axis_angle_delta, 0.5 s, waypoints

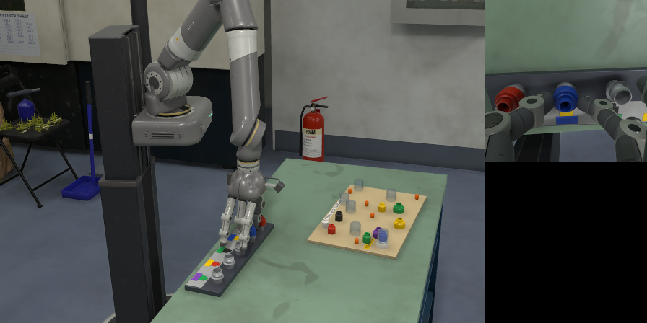R 337 -298 877, -1 -1 -100, -34 -94 1, 25, tips 0 -27 175, 30 95 176, 0 22 178, -30 94 177. Base. Camera 560 -1900 1718, -14 92 -37, 99 13 -3

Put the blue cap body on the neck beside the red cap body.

position: 0.1 0.0 0.1; rotation: 0.00 0.00 -1.00 62.5; gripper: 1.1; thumb: 0.0 1.6 -0.5; index: 0.0 0.1 -0.1; middle: 0.0 -2.2 -0.8; ring: 0.0 0.0 0.0
base: 0.0 0.0 0.0
